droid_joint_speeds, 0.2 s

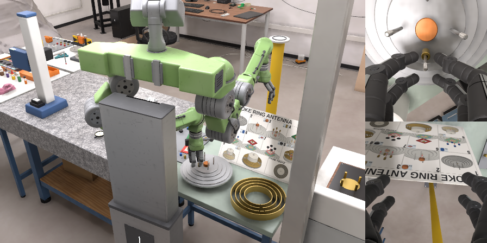R joints 2 25 84 7 112 157 20, 590 -214 344, 0 0 -100, 0 100 0, 100, tips 18 -58 146, 18 58 147, -18 58 147, -18 -58 147. L joints -47 -45 75 74 47 -130 132, 288 -20 93, 0 0 -100, -78 -63 0, 20, tips 18 18 147, 18 -18 147, -18 -18 146, -18 18 147. Torso joints 830. Base. Camera -971 -641 1139, 76 41 -50, 47 -88 -2

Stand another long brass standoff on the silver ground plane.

[0.00, 0.00, 0.00, -0.01, 0.00, 0.00, 0.00, 0.20, 0.000, 0.000, 0.000, 0.000, 0.000, 0.000, 0.000, 0.000, 0.000, 0.000, 0.000, 0.000, 0.00, -0.14, 0.38, 0.09, 0.40, -0.59, 0.41, 0.84, 0.000, 0.000, 0.000, 0.000, 0.000, 0.000, 0.000, 0.000, 0.000, 0.000, 0.000, 0.000, -0.002, 0.000, 0.000, 0.00]
